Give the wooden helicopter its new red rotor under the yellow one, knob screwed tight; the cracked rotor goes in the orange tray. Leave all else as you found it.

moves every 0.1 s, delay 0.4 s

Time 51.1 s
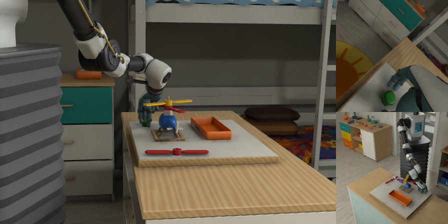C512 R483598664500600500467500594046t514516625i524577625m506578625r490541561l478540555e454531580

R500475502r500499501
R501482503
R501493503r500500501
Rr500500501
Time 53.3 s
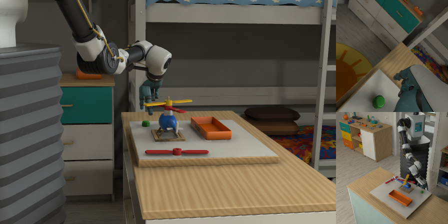C512 R483586664500600500467500594068t515490624i516602625m506544574r490540566l479539560e453532578

R516460467504489489500t500511500i500488500
R521477456506485486500t500504500i500496500m500500499
R524492449509483484500t501517497i501482497m500500497r500500498l500500498
R525505446510482483500t500499500i500498500m500499500r499500500l500501500
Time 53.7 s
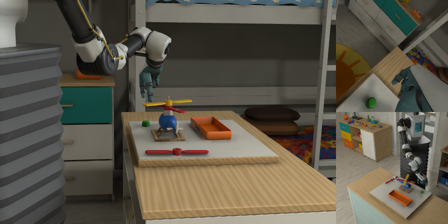C512 R484571662503600501465500594044t515507624i515588625m506544574r490540566l479539560e453534576

R524512449510483485500t501514498i502483497m500500499r500500499l500500499
R519514460509486488500t499494501i499506501m500500502r500500501l500500501
R513511474507490492500
R507508488503494496500i499509501
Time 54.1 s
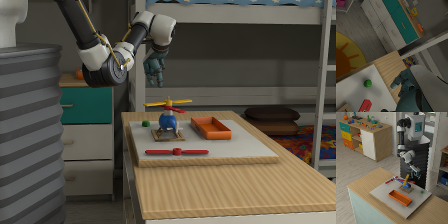C512 R494559644521597514448499585025t515520624i515575625m506544573r490540566l479539559e462540558

R503504498t500497500
hold
R501503503500501500500
hold
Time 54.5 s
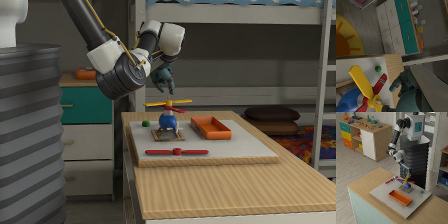C512 R503563626534588533431500572021t515522624i515572625m506543574r490540566l478539559e475538529

hold
hold
R501502503
R501505503
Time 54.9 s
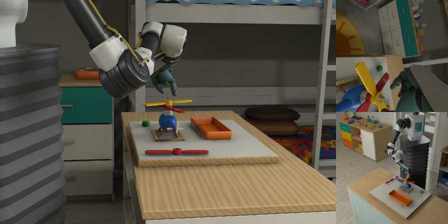C512 R503563625533588534429500571026t515519624i515575625m506544575r490540566l478539560e477537526

R501513503
R501518503
R501519502
R500515502
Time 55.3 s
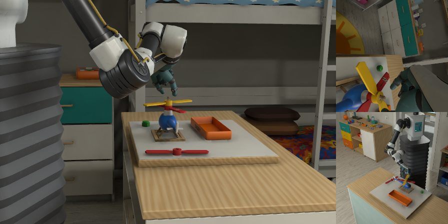C512 R504563625533588534430500571026t515519624i515575625m506544575r490540566l478539560e477537526

R500509502
hold
hold
hold
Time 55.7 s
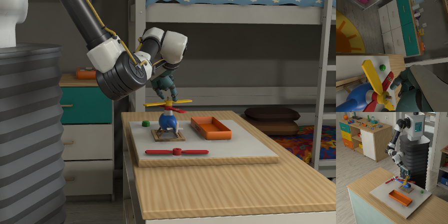C512 R504569625533588534430500571026t515519624i515575625m506544575r490540566l478539560e475538526

hold
Rt501505500i500496500
Rt500512500i500489500
Rt500512500i500489500
Rt500510500i500489500
Rt500501499i500498499m500500499
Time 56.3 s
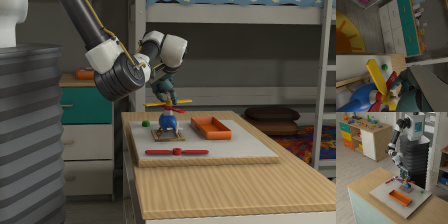C512 R504571625534588534430500571025t515519624i515575625m506544575r490540566l478539560e474539526

Rt501506498i501493498m500500497r500500498l501500498
Rt501512496i502488496r500500497
Rm500500497r500500497l501500497
R500501503t501513496i502487496m500500497r500500497
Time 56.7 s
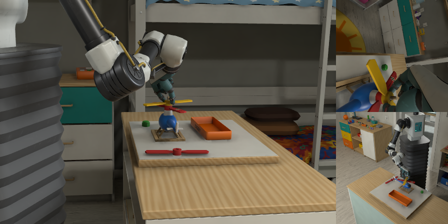C512 R504571625534588534430500571011t515529625i515566626m506544575r490540566l478539560e474539526

R500493503t501513497m500500497r500500497l501500497
R501483502m500500497r500500497
R503474502m500500497r500500497l500500498
R507471500500501499500m500500497r500501497l500500498
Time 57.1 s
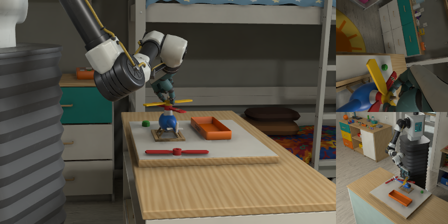C512 R504571625534588534430500571010t515530624i515565625m507544571r490540563l479539557e474539526

R522486492500502500500
R539507483500503500500m500500497r500501498l500501498
R549520478500504500500
R551522477500505500500
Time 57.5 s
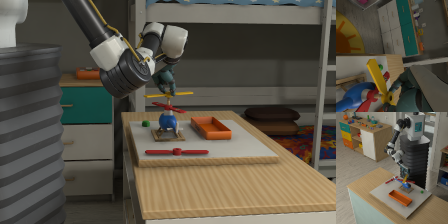C512 R505562625534588534430500571010t515530624i515565625m507544567r490540559l479539554e477536526

R550523477500505500500m500501498r499501499l500501499
R549523477500504499500
R547526478500504499500
R544531479500504499500r500501499l500501500
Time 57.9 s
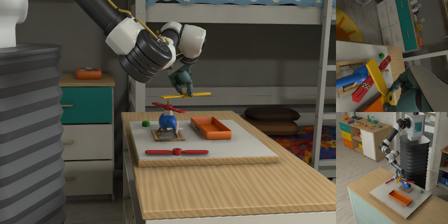C512 R521564616535588532433500574010t515530624i515565625m507544564r490541557l479540552e490525517

R532540485500503499500
R519548492
R508544498
R501533501
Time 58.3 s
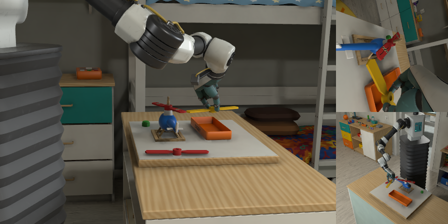C512 R539572606537588530437500578010t515530624i515565625m507545562r490542556l478541551e496516513

R498518502
hold
hold
hold
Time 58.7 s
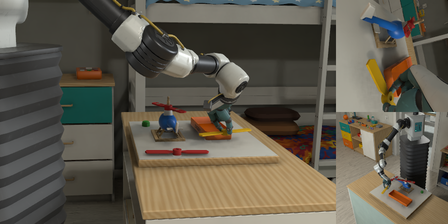C512 R550591601538588529439500580010t515530624i515565625m507545562r490543556l478542551e493522521

R499502502
R499504502499500501500
R499507502499500502500
R499509502
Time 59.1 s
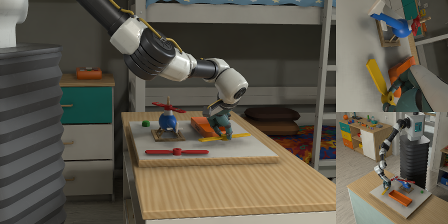C512 R549594601538588529439500580010t515530624i515565625m507545562r490543556l478542551e492524523

R499511503
R499511502
R499507502
hold
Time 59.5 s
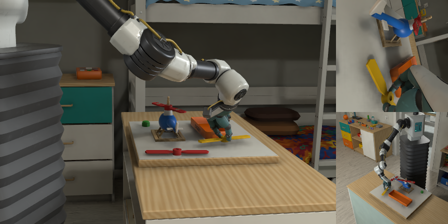C512 R549595601537588529440499580010t515530624i515565625m507545562r490543556l478542551e491524524

hold
hold
hold
R499501501
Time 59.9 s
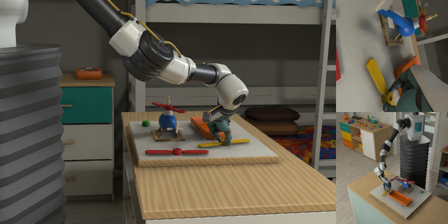C512 R549598601537588529439499580010t515530624i515565625m507545562r490543556l478542551e491526527

hold
R499501501
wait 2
Rt501510497i501489497
Rt500504499i500496499
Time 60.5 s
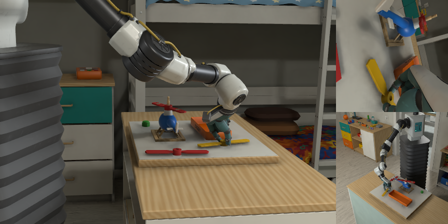C512 R549598601537588529439499580010t515530624i515565625m507545562r490543556l478542551e491526526

Rt500499500i500501500
Rt500497500i500503500
Rt500495500i500505500
Rt500491500i500509500m500499505r500498503l500500502
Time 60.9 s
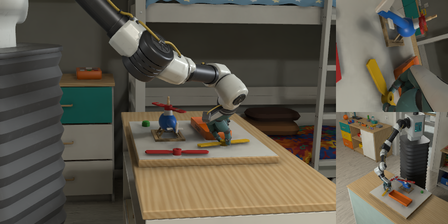C512 R549598601537588529439499580011t515529624i515565625m507545562r490543556l478542551e491526526

Rt500493500i500506500m500498507r500498506l501498505
Rm500499509r500498506l500499503
R499501502r500500503l501498505
R499493502m500501504r500500502
R499482502500501501500m499500502r500500502
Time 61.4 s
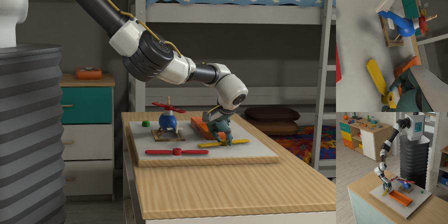C512 R549598601537588529439499580022t515522624i515573625m507544565r490541558l478542552e491526526

R494473506498506504500m499500502r500500502l500500502
R486468512495513508500m500500501r500500502
R479472517493519512500r500500502
R475479519493523515500
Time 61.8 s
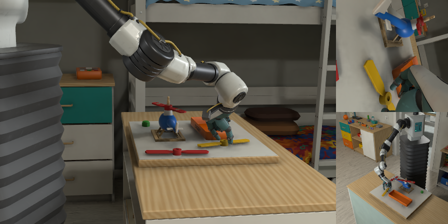C512 R549596601537588528440499580025t515519624i515574625m507544573r490540563l479539558e491525525

R473482520494526517500
R472481521495528519500
R472481521497529520500
R473481520499530521500
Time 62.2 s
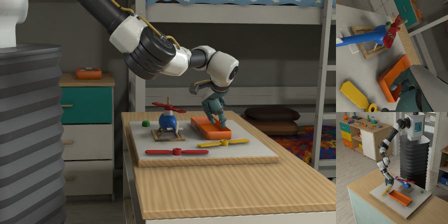C512 R542583605529595514458499591025t515519624i515574625m506543574r490540565l478539559e492523519

R473481519501529521500
R473481519503529520500
R472482518506529520500
R471482518508530519500
